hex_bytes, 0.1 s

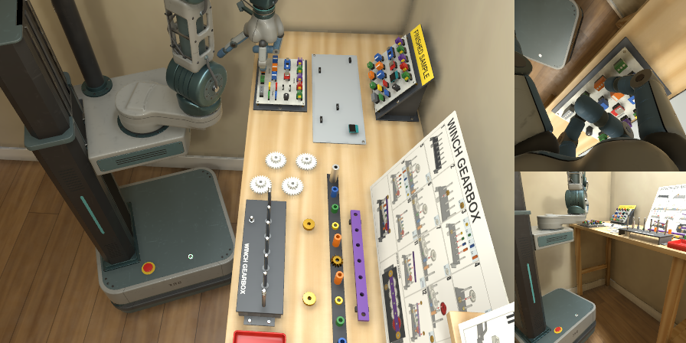R 13 859 1040, 0 100 0, 100 0 -7, 84, tips 0 -126 136, 22 0 156, 0 -23 110, -26 0 157. Base. Camera 1725, -1 81 59, 100 1 0

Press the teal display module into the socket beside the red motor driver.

7A886A7ED800800800799800800800800800800800800800817800804800800800
